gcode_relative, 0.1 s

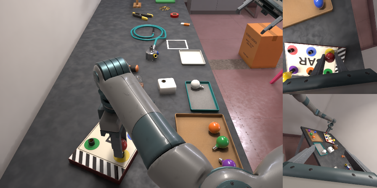R 603 -105 254, 0 97 -26, 91 11 41, 128. L 522 625 65, 0 0 -100, -66 75 0, 39. Camera 151 827 603, 62 -47 -63, -61 -79 -1

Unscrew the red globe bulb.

T2 G91 G1 X-0.4 Y0.7 Z0.1 A0.3 B-0.4 C10.7 S32.5
